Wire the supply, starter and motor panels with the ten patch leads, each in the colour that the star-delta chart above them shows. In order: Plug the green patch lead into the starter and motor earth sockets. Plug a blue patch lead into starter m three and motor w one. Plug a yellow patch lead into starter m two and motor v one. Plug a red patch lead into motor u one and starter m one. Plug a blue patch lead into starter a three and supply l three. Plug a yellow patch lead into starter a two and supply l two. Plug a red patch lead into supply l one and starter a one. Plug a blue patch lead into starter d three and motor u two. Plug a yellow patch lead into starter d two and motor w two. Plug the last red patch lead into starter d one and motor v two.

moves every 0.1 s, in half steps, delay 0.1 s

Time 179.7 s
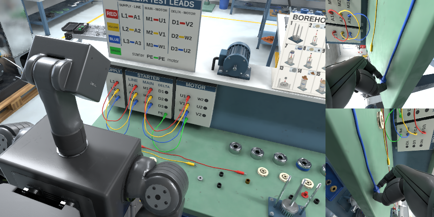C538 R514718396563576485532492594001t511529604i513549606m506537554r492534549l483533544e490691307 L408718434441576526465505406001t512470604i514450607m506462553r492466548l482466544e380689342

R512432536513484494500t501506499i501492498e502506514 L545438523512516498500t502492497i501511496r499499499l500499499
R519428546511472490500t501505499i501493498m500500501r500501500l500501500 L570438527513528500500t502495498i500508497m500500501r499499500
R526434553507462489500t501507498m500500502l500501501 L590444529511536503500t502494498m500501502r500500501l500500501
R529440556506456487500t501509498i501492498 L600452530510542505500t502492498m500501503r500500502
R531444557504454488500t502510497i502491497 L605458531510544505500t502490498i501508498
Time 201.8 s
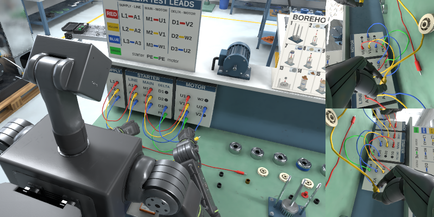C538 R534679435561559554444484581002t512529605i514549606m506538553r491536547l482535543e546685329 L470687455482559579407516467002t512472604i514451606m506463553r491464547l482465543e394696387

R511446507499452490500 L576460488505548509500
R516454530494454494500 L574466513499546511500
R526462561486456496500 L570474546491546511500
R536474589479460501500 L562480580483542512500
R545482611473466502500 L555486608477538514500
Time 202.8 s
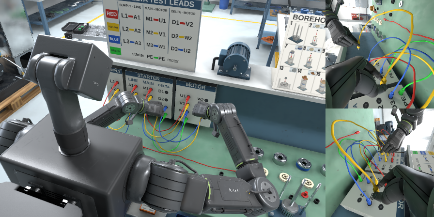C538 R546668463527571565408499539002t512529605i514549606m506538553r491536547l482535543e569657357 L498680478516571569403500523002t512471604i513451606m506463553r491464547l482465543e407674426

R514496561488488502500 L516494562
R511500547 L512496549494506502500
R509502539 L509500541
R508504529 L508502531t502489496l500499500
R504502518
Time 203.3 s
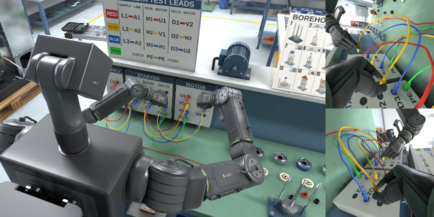C538 R550668476520577561405500531002t512529605i514549606m506538553r491536547l482535543e564653373 L503680491519577561405499531002t512471604i513451606m506463553r491464547l482465543e415664433

Rt502510497i501490497 Lt502490497i501509497m500499499
Rt502507498i500493498m500499501 Lt502494499i501505498
Rt502508498i501493498m500499502r500499501l501499501 Lt501495499i500504499m500500501r500501501l501501501
Rm500499503r500499502l501499502 Lm500501503r500501502l501501502
L497498499
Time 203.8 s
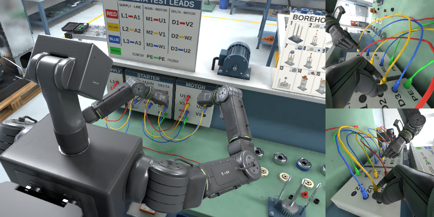C538 R550669479520577561405500531002t512529605i513550606m506537554r491536548l482535543e563652376 L504680494519577561405499531003t513472604i513450606m506462553r491464547l481465543e416663433

Li501506498
R496498499
L496498499
hold
hold
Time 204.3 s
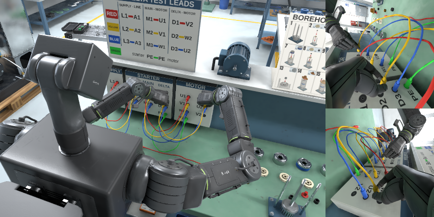C538 R550669479520577561405500531002t512529605i513550606m506537556r492535549l482534545e562652376 L504680494519577561405499531003t513472604i513450606m506463556r491465549l482466545e416663434

hold
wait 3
R497498499 L498498501498502501500
R496498501498500501500 L499496503496504501500
R497496503496500501500 L499496503496506501500
R497496505 L497498505496506501500
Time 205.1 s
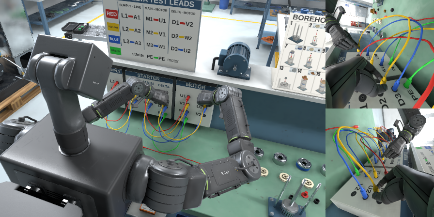C538 R550669479520577561405500531002t512529605i513550606m506537556r492535549l482534545e562652376 L504680494519577560405499532003t513472604i513450606m506463556r491465549l482466545e416662434

R497496505 L497498505
R498496507 L500498506497502499500
R501498508 L501498508
R501498508 L501498508
R500498506 L500498506500500500500
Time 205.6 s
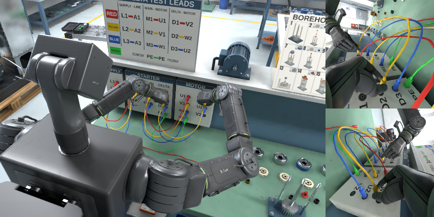C538 R550669481519578559405500531002t512529605i513550606m506537556r492535549l482534545e561651378 L504680496521579558406500534003t513472604i513450606m506463556r491465549l482466545e418661435

hold
hold
Lt499495499m500500501r500501501l500501501
hold
hold
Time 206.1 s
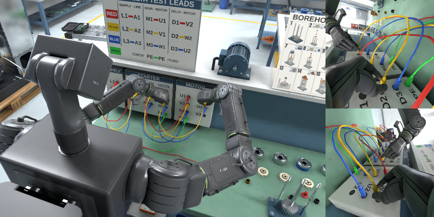C538 R551669482519578559405500531002t513529605i514550606m506537556r492535549l482534545e561651379 L504680497521579558406500534003t513472604i513450606m506463556r491465550l482466545e419660435

R498498501t500510497i501490497 L498500501502500499500t499492497i501507498
R501498504t500511496i501489496m500500499 L499500504504502499500t499491497i501508498m500500499r500499499l501499499
R503498508r500500499l500500499 L501500508m500500498r500499498
R501498510t500512496i502488496m500500498r500501498 L501500510i502510497l501499498
R501500508t500514496i502487496 Lt499489497i502512496m500500498r500499498l500499498
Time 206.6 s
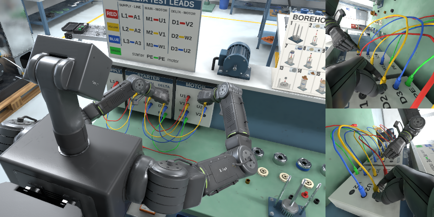C538 R551668482519578559405500531001t512529605i513549606m506537555r492535549l482534545e560651380 L504680497522578559406500535002t513471604i513450606m506463556r491465549l482466545e419660435

Rt501515495i503485495m500501498l500501499 Lt499488496i502514495
Rt501517494i503483494 Lt499486495i502515494m500499498
Rt501518493i503481492r500500499 Lt500484494i503517493r500500499
Rt500520492i502480491 Lt500482493i503518492
hold
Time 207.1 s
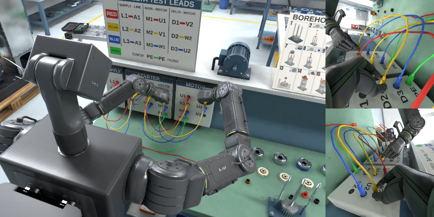C538 R551669483519578559405500531001t513530605i515549606m506538553r492536548l482535543e560650381 L505680498522578559406500535002t513471604i513451606m506462553r491464548l482465543e420659435

Lt500483494
Lt500483493
hold
hold
hold
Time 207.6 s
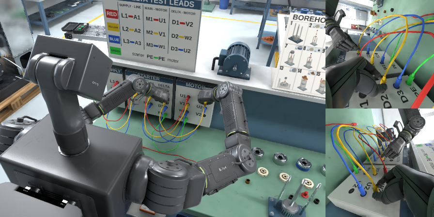C538 R551669483520578559405500531001t512530605i516549606m506538553r492536547l482535543e560650381 L505680498522578559406500535002t513471604i513451605m506462553r491464547l482465543e420659435

hold
R497498499500498500500t501510497i500490497 L497498499t500491497i502509497
R497498497t501500500i500499500 L497498497t500500501i500501500
Rt500499500i500501500 Lt500501500i500499500
R496500495t499498500i500501500 L497500497502498499500t500501500i499499500
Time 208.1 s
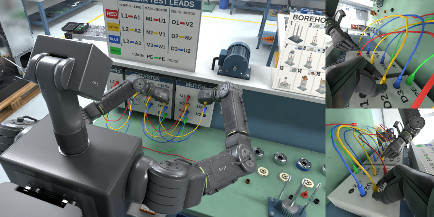C538 R551669483519578560405500531002t513529605i516550607m506538553r492536547l482535543e560650381 L505680498522578559406500535003t513472604i514450606m506462553r491464547l482465543e419659435

R494502487508500497500t499498499i500502499 L494502489508496497500t500501499i500498499
R491504480515500495500t500498500 L493502479513494496500
R489504474519500494500t500497500i500503500 L491502473519494494500t500501500
R491504473519500494500 L491502473518494492500
R491502480513500496500t500499500i499502500m500499503r500500501l500499502 L492502482i499499500m500500502r500501501l500501501
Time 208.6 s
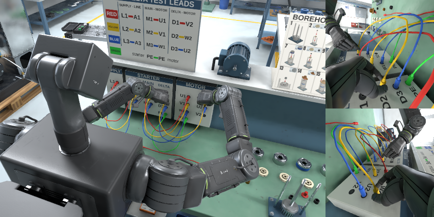C538 R550669481521574564405500531007t512526605i516553606m506538553r492536547l482535543e562653376 L504680496521574564405499532006t513474604i514448605m506462553r491464547l482465543e416663433

Ri498500499m500498506r500498505 Lm500501505r500501504l500500502
Ri498499499m500498506r500499504l500498505 Lm499500504r500501503l500501503
Rt500501500m500500506l500499502 Lm499501503r500501506l501502503
Ri499499500r500500502 Lm500500502r500501504l501501504
Rm500500502l501500501 Lm500502504r500501504l500500503
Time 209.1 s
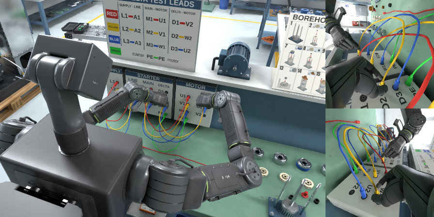C538 R550670479522570568405500531007t512525605i514554605m506536559r492535551l482533547e563656372 L503681494522570568405500531007t513474604i513447605m505462557r492465551l482466546e413666432

Rm500500501r500500502l500500502 Lr500500502
Rr500500502 L499498496m500501503l500500501
Rl500500501 Lr500500501
Rr500500502l501500501 L499498496m500499501
Lm500499501l500500501
Rr500499501
Rl500500501
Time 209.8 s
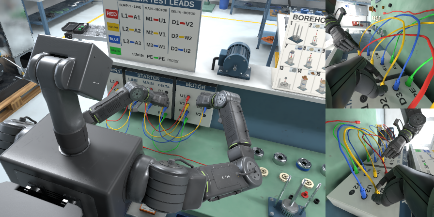C538 R550670479522570568405500531006t512525605i513553606m506536562r492534555l482533549e563656372 L504681494522570568405500531006t513474604i513447605m506464562r492466556l482467550e413666432

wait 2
Rt500506500i500494500 L497498499503500501500t500496500i500503500l501501500
R500498500 L498498501
Rt500506500i500494500 Lt500496500i501504500
Rt500506500i501494500 Lt500496500i501504500
Rt500502499i500497499 Lt500496500
Rt501507497i502492497r500500499l500500499 Lt500496500i500504500
